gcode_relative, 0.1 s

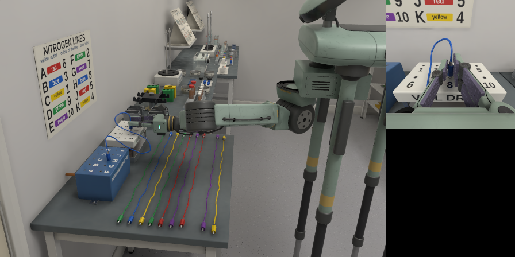R 846 -126 896, 100 1 -4, 1 -100 0, 12. Base. Camera 417 1201 1443, 12 -91 -38, -99 -14 1

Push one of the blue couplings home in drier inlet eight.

G91 G1 X-0.3 Y-0.1 Z-5.9 A0.0 B0.0 C0.0 S0.4
